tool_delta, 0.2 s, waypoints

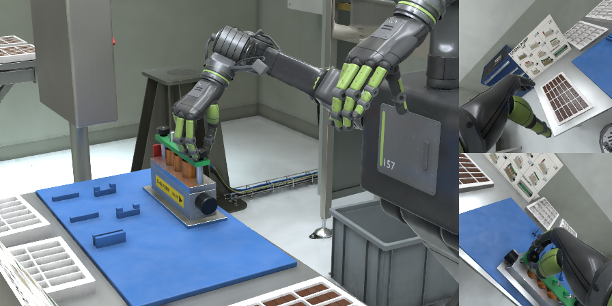R -67 462 1388, -1 100 0, -73 0 -68, 21, tips 14 27 124, 25 63 126, 6 64 125, -10 40 58, -22 41 53. L 196 282 1004, 0 100 0, 87 0 49, 96, tips 15 12 123, 21 -106 124, 4 -106 125, -13 -107 122, -28 -104 102. Base. Camera 625, 0 32 95, 100 1 0

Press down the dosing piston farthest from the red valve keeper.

R500500498500500509485t504527491i497484494m500489496r500501498l500500499 L500500500 B500501500
